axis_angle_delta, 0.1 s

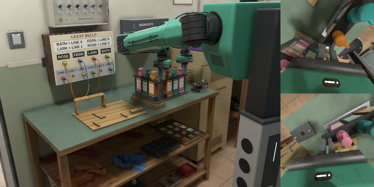R 704 -95 154, -1 0 -100, -5 100 0, 9. L 628 118 155, 0 -1 -100, -71 -70 1, 17. Base. Camera -809 821 594, 88 -33 -32, -36 -93 -2

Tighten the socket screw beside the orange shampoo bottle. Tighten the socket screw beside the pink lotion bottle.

right position: -0.1 0.0 0.0; rotation: 0.00 0.00 -1.00 29.3; gripper: 0.0
left position: 0.0 0.0 0.0; rotation: 0.00 0.00 1.00 29.2
base: 0.0 0.0 0.0
